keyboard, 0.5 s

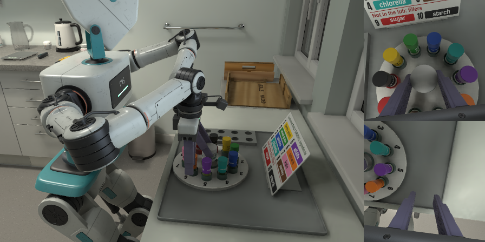R 17 490 702, 0 100 0, -14 0 -99, 40. L 92 562 903, 49 87 -7, -14 0 -99, 53. Base. Camera 642, -1 44 90, 100 1 0

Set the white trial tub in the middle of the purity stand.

L> d2 f18 x5
